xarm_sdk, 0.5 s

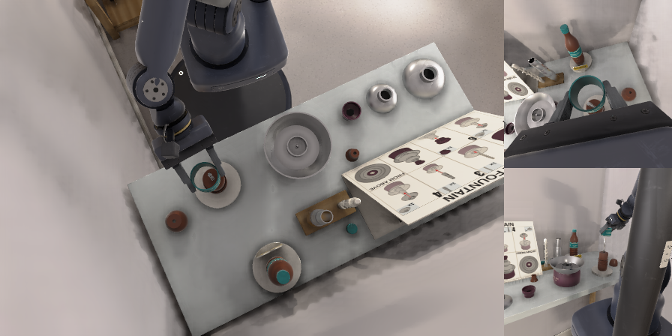R 444 -126 1105, 71 15 -69, 21 -98 0, 57. Camera 567 -68 1871, -15 5 -99, 30 95 0
arm.set_servo_cartesian([444.3, -126.1, 1105.1, 179.6, -46.3, 12.4])
arm.set_gripper_position(439)

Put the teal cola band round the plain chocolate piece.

arm.set_servo_cartesian([431.7, -118.6, 1101.1, 179.9, -46.1, 12.4])
arm.set_gripper_position(364)
